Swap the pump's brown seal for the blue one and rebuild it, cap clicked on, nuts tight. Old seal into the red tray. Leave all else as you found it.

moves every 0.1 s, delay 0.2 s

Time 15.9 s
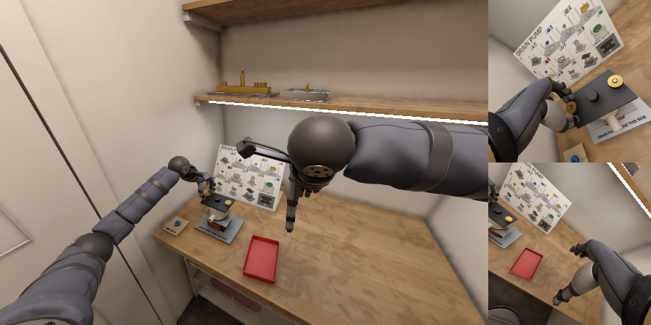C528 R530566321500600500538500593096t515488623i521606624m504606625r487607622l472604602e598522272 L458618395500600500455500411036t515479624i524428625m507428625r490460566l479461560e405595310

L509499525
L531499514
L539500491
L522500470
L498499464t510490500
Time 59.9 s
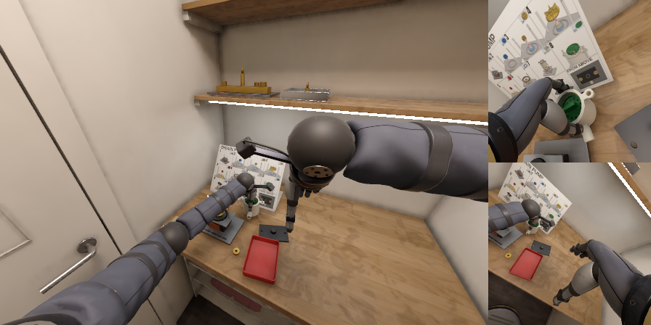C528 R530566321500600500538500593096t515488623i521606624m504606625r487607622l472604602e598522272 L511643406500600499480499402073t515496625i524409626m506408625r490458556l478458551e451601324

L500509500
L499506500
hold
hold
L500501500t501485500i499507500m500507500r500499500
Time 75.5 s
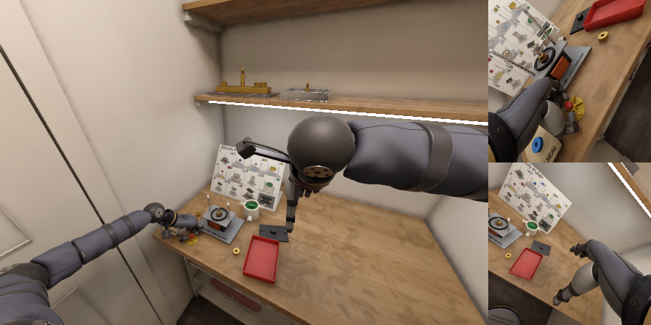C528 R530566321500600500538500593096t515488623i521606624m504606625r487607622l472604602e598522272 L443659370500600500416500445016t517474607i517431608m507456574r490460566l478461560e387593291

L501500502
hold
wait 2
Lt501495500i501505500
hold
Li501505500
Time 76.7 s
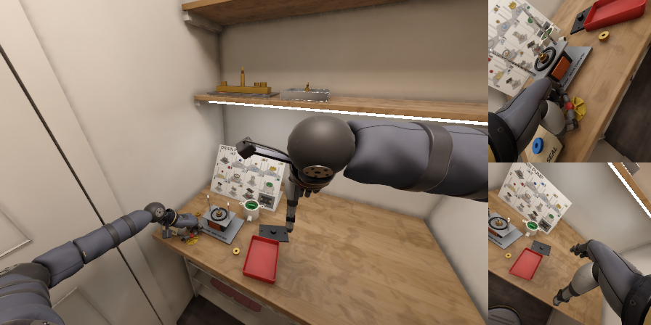C528 R530566321500600500538500593096t515488623i521606624m504606625r487607622l472604602e598522272 L444659371500600500416500445007t518470607i518440609m507456574r490459566l478461560e387593291

Lm500500497r500500497
Lt501496498i501504498m500500497l501500497
Lt500497499i501505498m500500497r500500497
L500499500m500500497r500500497l500500498
L500498500m500500497l500500498
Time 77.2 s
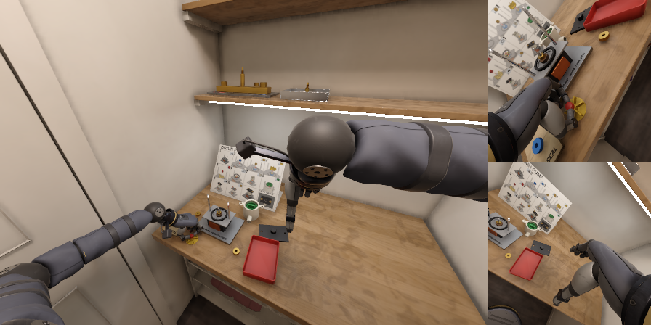C528 R530566321500600500538500593096t515488623i521606624m504606625r487607622l472604602e598522272 L444659371500600500416500445005t518468606i518440608m507456570r490460563l479461557e387593291

L501496500m500500497r500500497l500500498
L501492500
L500487500m500500497r499499498l500499498
L507482495500502500500
L520480487500505500500
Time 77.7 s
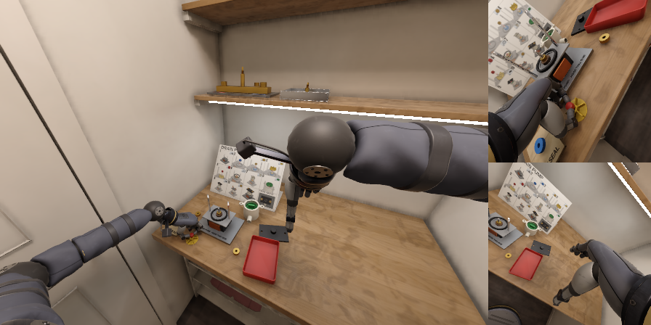C528 R530566321500600500538500593096t515488623i521606624m504606625r487607622l472604602e598522272 L444655371500600500416500445005t518468606i518440608m507456566r490459559l479460554e386592291

L532486480500508500500r500499499l500499499
L539497476500510500500
L542507474500511500500
L541514474499511500500
L534517478499510500500
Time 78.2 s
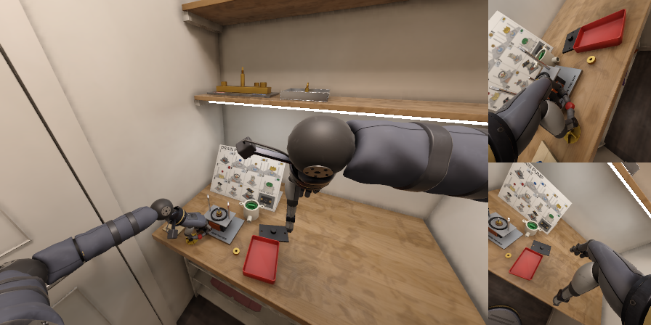C528 R530566321500600500538500593096t515488623i521606624m504606625r487607622l472604602e598522272 L460651361500600500409500458005t518468606i518440608m507456564r490458557l478459552e387593292

L525517485500507499500
L514516491500504499500
L506514496
L501512499
L500510500
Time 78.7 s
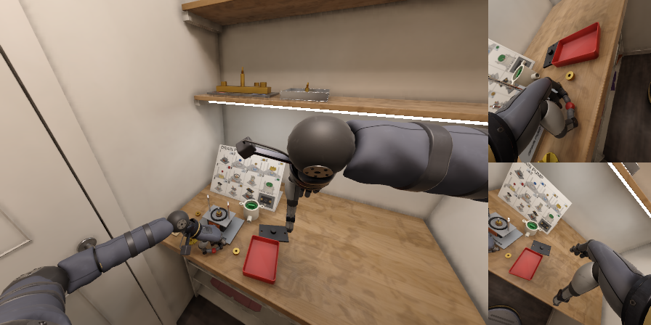C528 R530566321500600500538500593096t515488623i521606624m504606625r487607622l472604602e598522272 L471660354500600499405500468005t518468606i518440608m507456564r490458557l478459552e393601293

L499507500
hold
hold
Li501504498
Lt500499500i500501500
Lt500501500i500499500
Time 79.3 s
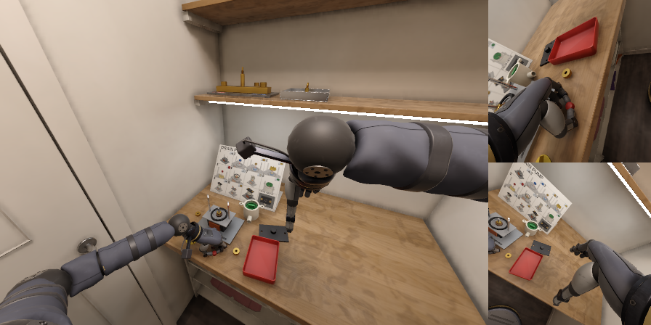C528 R530566321500600500538500593096t515488623i521606624m504606625r487607622l472604602e598522272 L471663354500600499405500468005t518468606i518440608m507456564r490458557l478459552e393602293

Lt500503500i500498500
Lt500504501i500497500
Lt500505501i500496500
Lt499505500i499493500m500501504r500500503l500501503
Li499495499m500500506r500500504
Lm500500506r500501503
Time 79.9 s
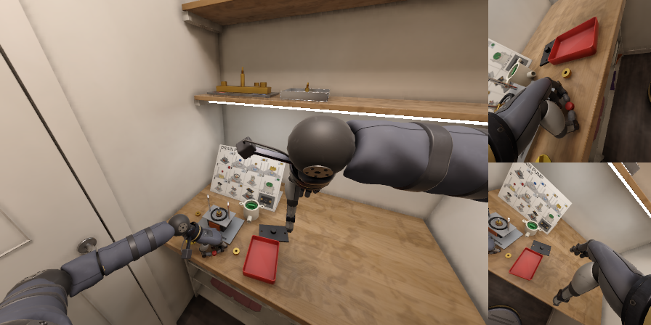C528 R530566321500600500538500593096t515488623i521606624m504606625r487607622l472604602e598522272 L471663354500600499405500468014t518474607i518434608m507456565r490458558l478459553e393602293

Lm500500506r500500502l500500502
Lr500500502
Lr500500502l500500502
L501498500r500500502
L501490500r500500502l501500502
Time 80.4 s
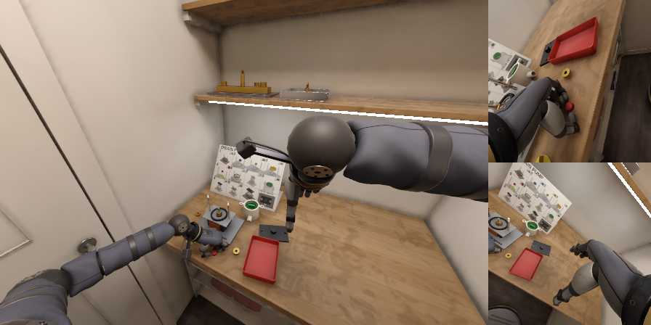C528 R530566321500600500538500593096t515488623i521606624m504606625r487607622l472604602e598522272 L471663354500600499405500468017t517476607i517431608m507457574r490459563l478460557e393602293

L500479501r500500502
L499467505
L500459511r500501501l500501501
L500455519500499500500r500501501
L501456525
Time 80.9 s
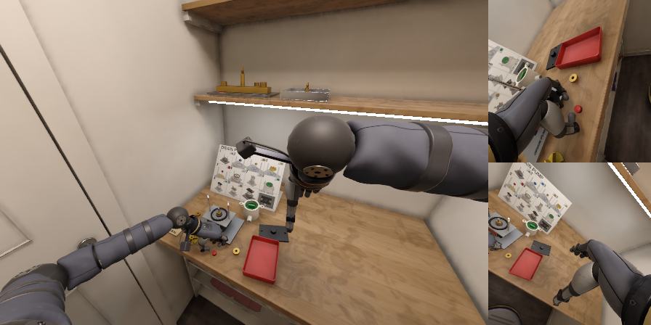C528 R530566321500600500538500593096t515488623i521606624m504606625r487607622l472604602e598522272 L471647357500600500405500468017t517476607i517431608m507457574r490459566l478461559e392597295

L501459529500499500500
L501461531500499500500
L500463535500498500500
L501467538500498500500
L501478541500498501500
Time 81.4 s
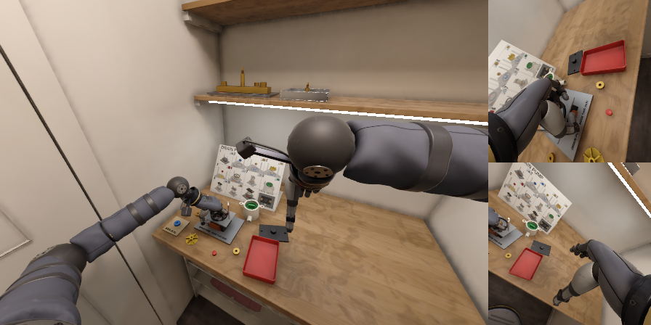C528 R530566321500600500538500593096t515488623i521606624m504606625r487607622l472604602e598522272 L472628372500600500406500466017t517476607i517431608m507457574r490460566l478461559e399594306

L501491542
L501509533501499500500
L501524519501499500500
L499525507
L499516502
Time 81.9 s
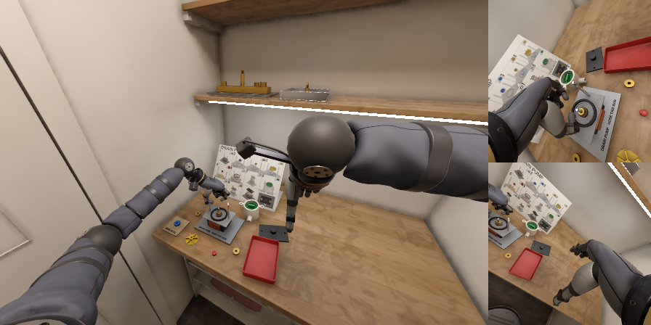C528 R530566321500600500538500593096t515488623i521606624m504606625r487607622l472604602e598522272 L472629390500600499407500464017t517476607i517431608m507457574r490460566l478461559e411594316

L500507500
hold
hold
hold
L500506500
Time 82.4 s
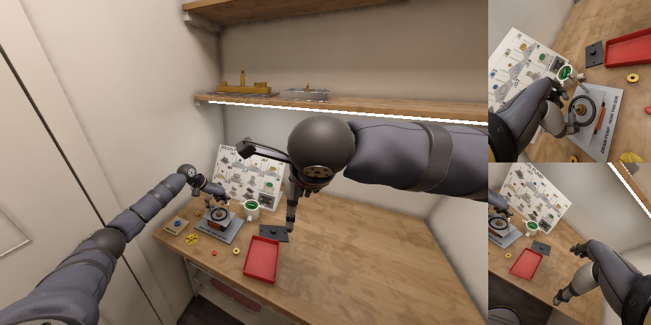C528 R530566321500600500538500593096t515488623i521606624m504606625r487607622l472604602e598522272 L472632390500600500407500463017t517476607i517431608m507457574r490460566l478461559e412596315

L500514500
L500521500
L500523500
L500520499
L500515499
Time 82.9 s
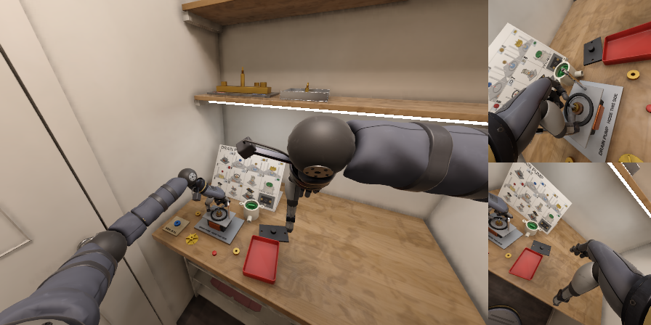C528 R530566321500600500538500593096t515488623i521606624m504606625r487607622l472604602e598522272 L472639390500600500407500463017t517476607i517431608m507457574r490460566l478461559e413598314

L500508499
hold
hold
Lt500495500i500505500
hold
Li501505500
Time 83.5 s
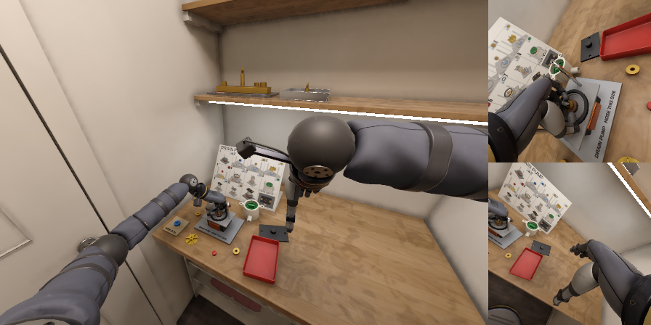C528 R530566321500600500538500593096t515488623i521606624m504606625r487607622l472604602e598522272 L472643390499600500407500463017t517475607i517431608m507457574r490460566l478461559e413600314

Lt500498500i500499500
hold
Lt501498500
Lt501497500
Lt500497500
Lt500497500
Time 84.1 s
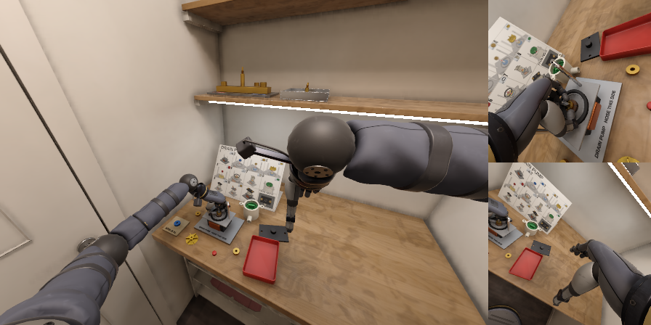C528 R530566321500600500538500593096t515488623i521606624m504606625r487607622l472604602e598522272 L472643390499600500407499463009t518469607i517434608m507457574r490460566l478461559e413600314

hold
Lt500501500
Lt500501498i500503499r500500499
Lt500498497i501505498m500500497r500500497l501500497
Lt500495497i501506497
Li501505498m500500497r500500497
L500500500m500500497r500500497l501499498
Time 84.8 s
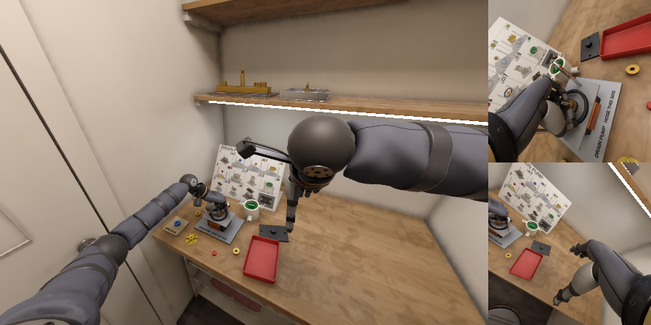C528 R530566321500600500538500593096t515488623i521606624m504606625r487607622l472604602e598522272 L472643390499600500407499464006t518467605i518436607m507457572r490460564l479461558e413600314

Lm500500497l501499498
Lt501496499m500500497r500500497l500499498
L500498500i501505499m500500497l500500498
L500496500m500500497r500499497l500500498
L500494500
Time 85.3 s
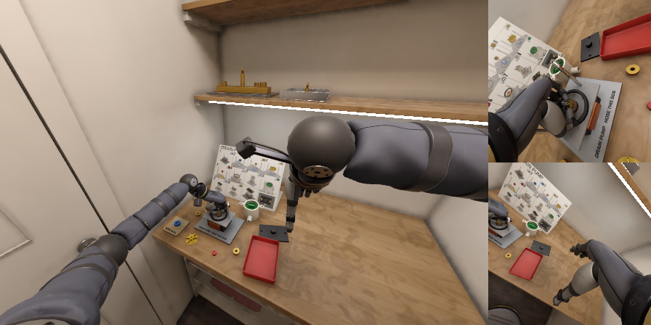C528 R530566321500600500538500593096t515488623i521606624m504606625r487607622l472604602e598522272 L472643390499600500407499463005t518467606i518436607m507457567r490460560l479460554e413600314

L500492500t500494498i500506498m500499498r500499498l500499498
L500485500
L500475500
L502465499500499500500m500499499r499499499l500499499
L506458496500497500500
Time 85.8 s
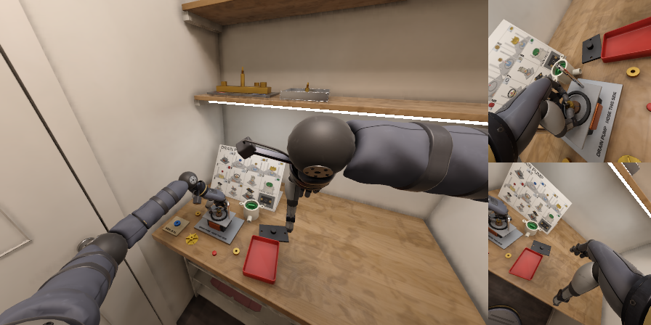C528 R530566321500600500538500593096t515488623i521606624m504606625r487607622l472604602e598522272 L472638390500600500407500463006t518467606i518437608m507456564r490459557l478459551e413598315

L516458492500493500500
L529464485499488500500
L539479480499484500500
L543499478500482500500
L542519479500483499500
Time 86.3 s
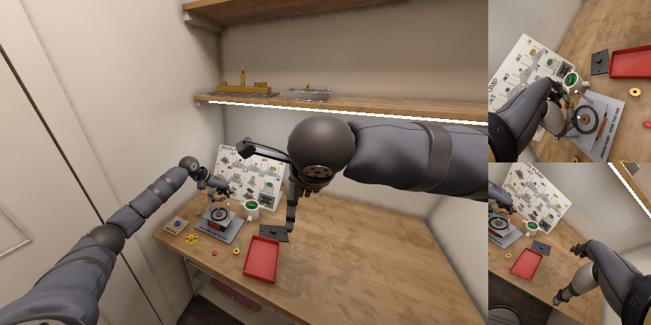C528 R530566321500600500538500593096t515488623i521606624m504606625r487607622l472604602e598522272 L481618386500600500413499451006t517467606i518437608m507455563r490458556l478458551e413594317

L536534481500484499500
L529544485500487500500e512521492
L522550488500491500500
L516552492500494500500
L511554494500495500500
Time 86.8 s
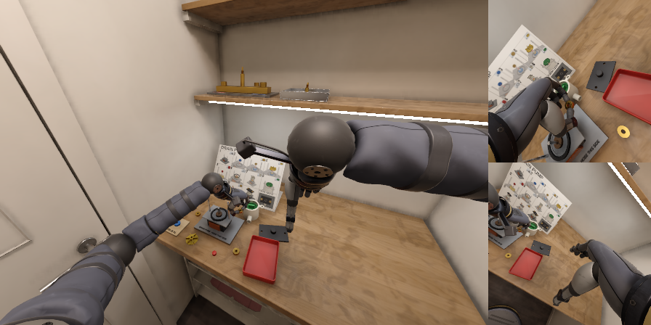C528 R530566321500600500538500593096t515488623i521606624m504606625r487607622l472604602e598522272 L499633376500600500429500429006t517467606i518437608m507455563r490458556l478458551e419604314

L506548497
L503539498
L501527500
L500518499
L500512500
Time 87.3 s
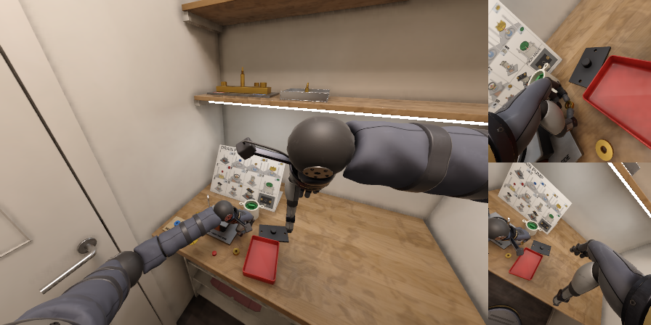C528 R530566321500600500538500593096t515488623i521606624m504606625r487607622l472604602e598522272 L504658374500600499433499425006t517467606i518437608m507455563r490458556l478458551e423613308

L499510500500499500500
L500507500
hold
hold
hold
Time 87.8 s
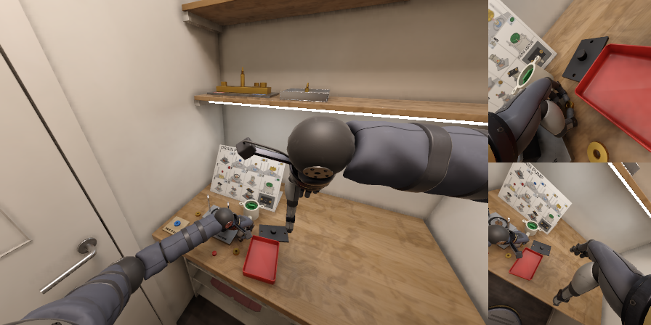C528 R530566321500600500538500593096t515488623i521606624m504606625r487607622l472604602e598523272 L504663374500600500434500425006t517467606i518437608m507455563r490458556l478458551e424614307

Lt501497499i501503499
Lt500499500i500501500
Lt500502500i500498500
Lt500503500i500497500
Lt500504500i500496500
Lt499505500i499495500m500501503r500501502l500501501
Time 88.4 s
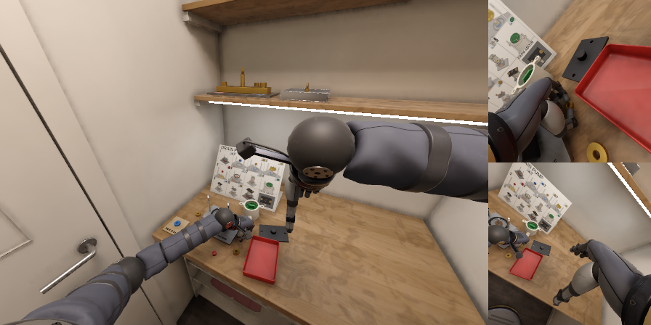C528 R530566321500600500538500593096t515488623i521606624m504606625r487607622l472604602e598523272 L504663374500600500434500425009t517469606i518435608m507455563r490458556l478458551e424614307

Lt500505500i499495500m500501506r501503503l501503503
Lt500503500i499496500m500502507r500501506l500501504
Lt500502500m499500506r500500504l500501503
Lm499500505r500501503l501501505
Lm500500503r500500502l501501504
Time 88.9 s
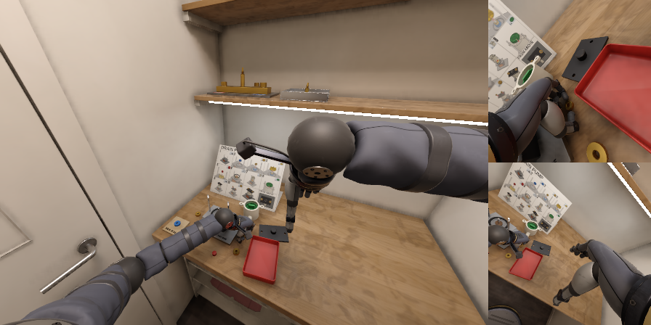C528 R530566321500600500538500593096t515488623i521606624m504606625r487607622l472604602e598523272 L504663374500600500434500425016t517474606i517430607m507457570r490460561l478460554e424614307

Li500499501m500500502r500500502l501500504
L500495500i500500501r500500502l500500502
L500486500r500500502
L500481500i500502500
L500482500
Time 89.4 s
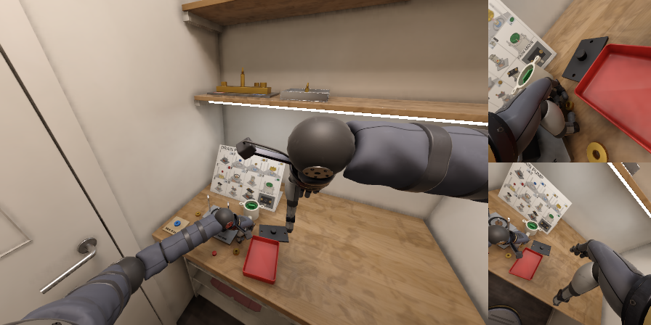C528 R530566321500600500538500593096t515488623i521606624m504606625r487607622l472604602e598523272 L504662374500600499434500425018t517475606i517429608m506456574r490460565l479461560e423614308

L500488500
L500494500r500500501
hold
hold
hold
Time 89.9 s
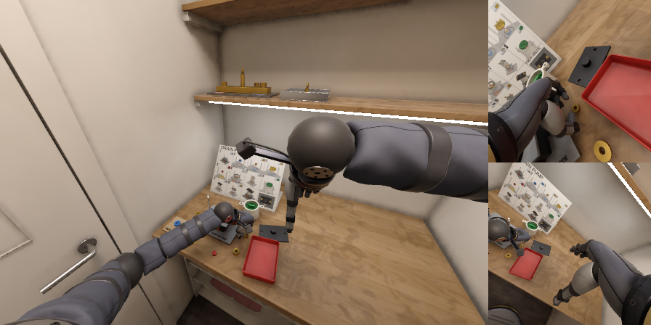C528 R530566321500600500538500593096t515488623i521606624m504606625r487607622l472604602e598523272 L504655374500600500434500425017t517475606i517430608m506456574r490460566l479461560e423612309

Lt500502504i499497505
Lt501512514i498486515
Lt500525517i498473516
Lt499532511i500470508
Lt498524503
Lt498512499
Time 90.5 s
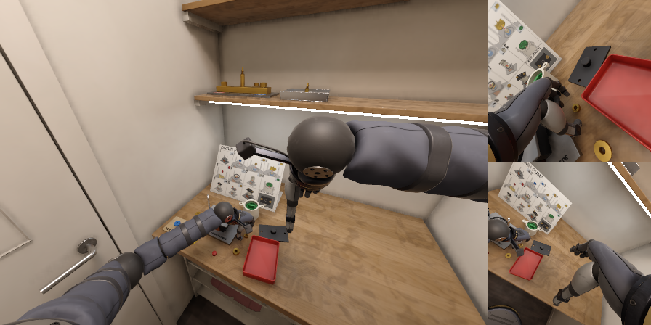C528 R530566321500600500538500593096t515488623i521606624m504606625r487607622l472604602e598522272 L504655374500600500434500425056t517500624i514402625m506456574r490460566l479461560e423612309

hold
hold
L500497500t500495501i500504501
L500493500t500486501i500512501
L499480500t500485501i500512501
L499467500500501500500t500488500i500509499
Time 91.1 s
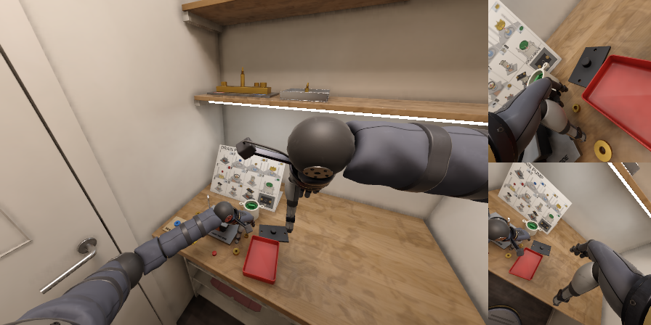C528 R530566321500600500538500593096t515488623i521606624m504606625r487607622l472604602e598522272 L504654374500600500434500425061t515505624i515402626m506456574r490460566l479461560e423612309

L497456501t500489500i500509500
L495449503500502500500t500488500i500511500
L491447505500504500500t500488500i500512500
L486448507500506500500t500490500i500511500
L478452511500509500500t500496500i500503500
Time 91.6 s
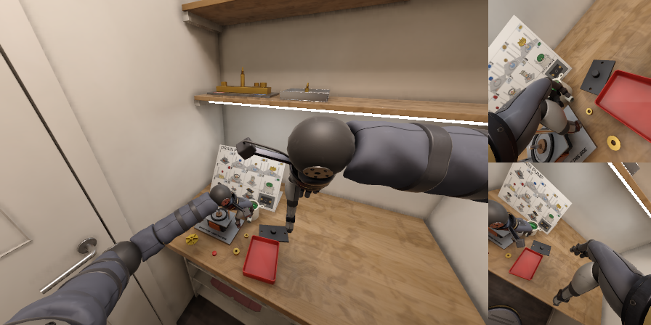C528 R530566321500600500538500593096t515488623i521606624m504606625r487607622l472604602e598523272 L501631375500600500431500427032t515485625i515420626m506456574r490460566l479461560e420604315

L471459515499512500500t500497499i500506499m500500499r500499499l500500499
L463476519499515500500t500499500i500504500m501500500r500499500l501500500
L458494521500517500500t500497500m500500501
L459516521500516500500t500493499i500507499m500500499r500500499l500500499
L464531519500514500500t500498500i500501500m499500500r500501500l500499500
